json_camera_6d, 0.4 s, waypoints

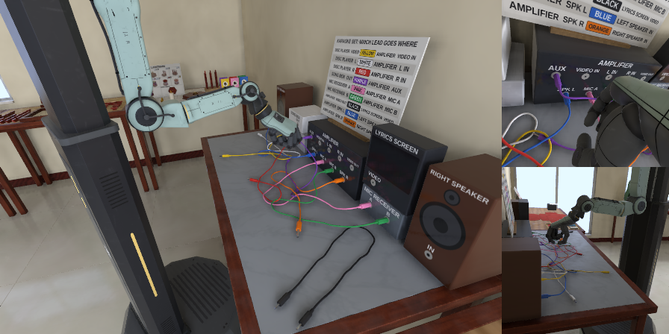R 138 -81 986, 13 74 67, 92 17 -36, 5, tips 22 39 129, 24 74 131, 8 52 89, -13 48 80. Base. Camera 1310, -6 -87 -49
{"arm": {"position": [0.138, -0.081, 0.986], "rotation": [0.378, -0.657, 0.653, 0.917, 0.167, -0.363], "gripper": 0.005, "thumb": [0.022, 0.039, 0.129], "index": [0.024, 0.074, 0.131], "middle": [0.008, 0.052, 0.089], "ring": [-0.013, 0.048, 0.080]}, "base": [0.000, 0.000, 0.000]}

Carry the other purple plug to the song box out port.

{"arm": {"position": [0.145, -0.024, 0.971], "rotation": [0.089, -0.655, 0.750, 0.993, 0.000, -0.118], "gripper": 0.004, "thumb": [0.022, 0.039, 0.129], "index": [0.023, 0.074, 0.130], "middle": [0.008, 0.052, 0.089], "ring": [-0.013, 0.049, 0.079]}, "base": [0.000, 0.000, 0.000]}
